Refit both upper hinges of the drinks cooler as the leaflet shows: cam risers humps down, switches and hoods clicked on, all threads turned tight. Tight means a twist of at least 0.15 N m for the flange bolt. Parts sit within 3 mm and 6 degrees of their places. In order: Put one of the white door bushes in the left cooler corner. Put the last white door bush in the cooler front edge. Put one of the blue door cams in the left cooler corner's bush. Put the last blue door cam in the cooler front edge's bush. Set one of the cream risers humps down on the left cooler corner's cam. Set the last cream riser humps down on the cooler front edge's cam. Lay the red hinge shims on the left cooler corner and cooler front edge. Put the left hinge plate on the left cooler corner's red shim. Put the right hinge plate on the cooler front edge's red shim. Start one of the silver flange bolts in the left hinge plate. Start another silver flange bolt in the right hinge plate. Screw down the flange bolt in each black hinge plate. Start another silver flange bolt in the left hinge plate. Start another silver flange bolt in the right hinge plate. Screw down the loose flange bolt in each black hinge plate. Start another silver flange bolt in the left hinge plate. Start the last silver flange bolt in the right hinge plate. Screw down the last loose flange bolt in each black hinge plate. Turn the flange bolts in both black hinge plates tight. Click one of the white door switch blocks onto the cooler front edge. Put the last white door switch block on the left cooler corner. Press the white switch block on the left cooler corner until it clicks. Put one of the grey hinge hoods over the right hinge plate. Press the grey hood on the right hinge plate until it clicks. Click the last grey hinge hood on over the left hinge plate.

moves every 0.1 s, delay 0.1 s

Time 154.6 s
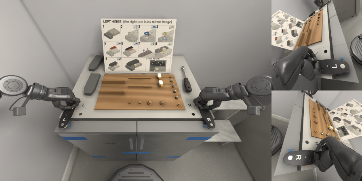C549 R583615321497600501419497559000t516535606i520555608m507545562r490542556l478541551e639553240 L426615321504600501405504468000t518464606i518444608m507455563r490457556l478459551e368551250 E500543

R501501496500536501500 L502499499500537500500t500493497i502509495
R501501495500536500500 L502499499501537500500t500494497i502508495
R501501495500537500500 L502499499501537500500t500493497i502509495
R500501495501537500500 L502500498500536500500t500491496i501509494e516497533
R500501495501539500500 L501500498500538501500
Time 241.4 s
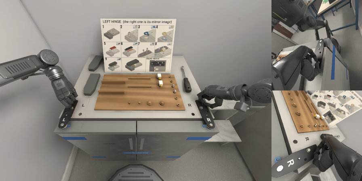C549 R588616326498600503449497586000t518535606i519555608m506545563r490542556l478542551e639553238 L420616326503600496454504589000t517464606i519443608m506455562r490458556l478458551e386552284 E500543

R499500496500536500500 L496500497500536501500e513495513
R499500496500538500500 L496500497500538501500e512492511
R499500497500542500500 L496500497500542501500e512492511
R499500497500545499500 L496500498500545501500e511487509
R498500497501533499500 L496500498500533501500e507489506
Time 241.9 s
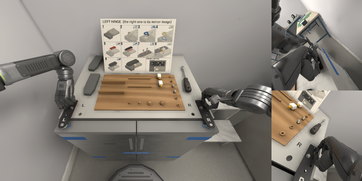C548 R588616326499600503506497600000t518535606i519555608m506545563r490542556l478542551e638554241 L420616326500600496511504599000t516464606i519444608m506455562r490458556l478458551e391550288 E500543

R498500498501516499500e497498515 Le504492503
hold
hold
hold
R498499498t501506497i501494497 Lt502495498i501505497
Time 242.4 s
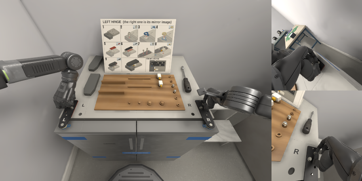C548 R588616326501600504535496594000t517535606i519555608m506545563r490542556l478542551e637553248 L420616326499600496539504592000t516464606i519444608m506455562r490458556l478458551e393546290 E500543

R498498498500497500500t500501500i500499500 L497499500500497501500t500499500i500501500
R498498499500481500500t500499500i500501500 L497498500499482501500t500501500i500499500
R498498499501464500500t500498500i500502500 L497498500499465501500t500502500i500498500
R498498499502457500500t500497500i500502500 L498498500499457500500t500503500i500497500
R499498499501459500500t500496500i500503500 L499499500499459500500t500504500i499494500m500501503r500501502l500501501e490505491
R500498500501463500500i499504499 L500499500500463500500t501502500m500501506r501503503l501503503
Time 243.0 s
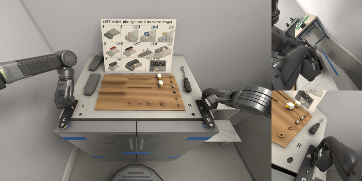C548 R588616326500600505489495599003t517533606i519557609m506545563r490542556l478542551e639554238 L420615326500600494494506600004t516467606i519442608m506455562r490458556l478458551e390549288 E500543

R500498501501464501500t500499500 L500499500500465500500r500501506l501502505
R500498501501465501500i499504500m500499505r500500503l501498502 L500499500500466500500i499499500m500500506
R499499500500465500500i500502500m500498507r500499504l500499503 L499500500500466500500m500500506r500500503l500500503e485500484
R498498500501468500500m500499509r500498507l501498506 L499500500501463500500r500500502l500499503
R498498499501479501500m500500506l500499503 L499499500501456500500m500501503r500500502
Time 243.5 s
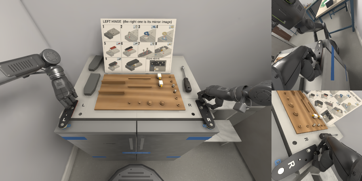C548 R588615326497600504439495579007t517531606i518562608m506543567r490542559l478541553e639553238 L420615326503600494443506582006t517468606i518438608m506456571r490460562l479461556e385550282 E500543

Rm500501504r500499505 L498499500500449499500m500500502r500500502l500500502e473501461
R499499498500498500500r500500502l500500502 L498499500500444499500r500500502
Rr500500502 L498498499501444500500r500500502
Rm500500501 L498499499501444500500l501500501
Rr500500501l500500502 L499499499501444500500
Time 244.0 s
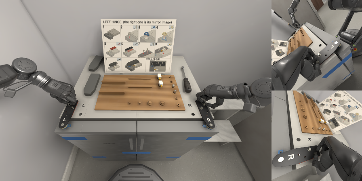C548 R588615327495600504425494566007t517531606i518563608m506544574r490540565l478540558e639553241 L419616327505600499400505499006t517468606i518438608m506456574r490460565l478461559e370551257 E500543

L499499499500450500500
L500499499501457500500
Rl501499501 L500499500501461500500
L500499499500463500500
L500499499500465500500
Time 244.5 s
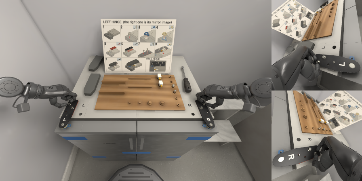C548 R588615327495600504425494566007t517531606i518563608m506543574r490540566l478539560e639553241 L419616327504600504432505427006t517468606i518438608m506456574r490460566l479460559e365552241 E500543

L500500499500466500500
L500500499500464500500
L499499500500463500500
L499498500501464500500
L499498501501474500500
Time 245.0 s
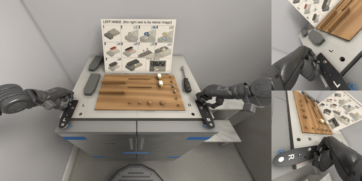C548 R588615327495600504425494566007t517531606i518563608m506543574r490540566l479539560e639553241 L419616327501600505486505401006t517468606i518438608m506456574r490460566l479460559e365553241 E500543

hold
hold
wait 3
L499500500
hold
hold
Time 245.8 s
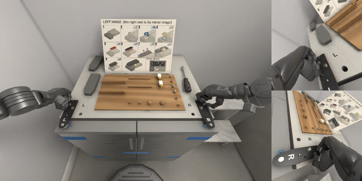C548 R588615327495600504425494566007t517531606i518563608m506543574r490540566l479539560e639553241 L418616327500600506502506400006t517468606i518438608m506456574r490460566l479460559e366553242 E500543

L500500500
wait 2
R500501500 L501500500500503500500
R501503500500499500500t500503500i500497500 L503501501500506500500t500498501i500503500
Rt500505500i500495500 Lt500496501i500505500
Lt500496500i501505500
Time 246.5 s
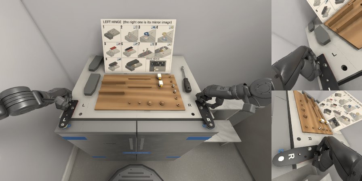C548 R588616327495600504425494566005t517532606i518561608m506543574r490540566l479539560e639554241 L419616327500600506497506400005t517467606i518439608m506456574r490460566l479460559e366553242 E500543

Ri501495500 Lt500501500i501505500
Rt501500500i501495500 Li501505500
Rt500496500i500497500 Li500505500
Rt500501498i500496497m500500499r500500499l500500499 Lt500500499i500501499
Rt500503498i501495497m500500498r500501498l500501498 Lt501496498i501503497m500500499r500500499l500500499
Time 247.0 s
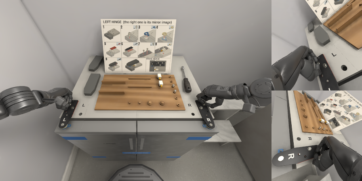C548 R588616327495600504425494566001t518534606i518556608m506543574r490540566l479539560e639554241 L419616327501600506497506400002t517468607i519445608m506456574r490460566l479460559e366553242 E500543

Ri501496498 Lt501495498i501504497m500500498r500500498
Rt501504499i501496498m500500498 Ll500500498
Ri501495497r500500499l500500499 Lm500500497r500500498
Rt501505498i501494497m500500498r500500498 Lt501495498i501506497m500500497r500499498l500500498
Rt501506498i501493497l500500499 Lm500500497r500500497l500500498
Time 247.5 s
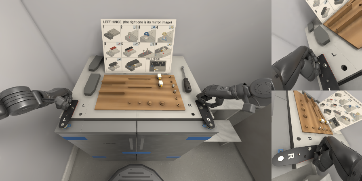C548 R588616327495600504425494566000t518535606i519556608m506544571r490541563l478540557e639554241 L419616327500600506497506400000t518466606i519445608m507456571r490460563l479460557e366553242 E500543

Rt500506497i501493496 Lt500494497i501507496m500500497
Rt500507497i501492496m500500499l501500499 Lr500499498l500499498
Rt501508496 Lt501493497i502508496m500500498r500499498
R500500500i502491495r500500499
Lt501492496i502509495m500500498r500499498l500500499
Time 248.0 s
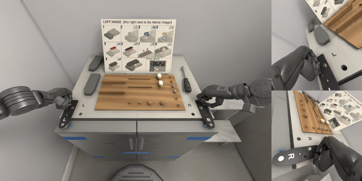C548 R588616327495600503425494566000t517535606i519556608m506544570r490541562l479540556e639554241 L419616327500600506497506400000t518466606i520445608m507456568r490459560l478459555e366553242 E500543

Rt502509495i502490494m500500499l500500499 Lt500491495i500510494
Lt501489495i500511494
Rt502511494i502489493r500501499 Li501511493
Li503512493l501500499
Lt501488494i503513492r500500499
Rt503513493i503487492m500500499r500500499
R500500500500503500500 L500500500500504500500t501487493i503514491
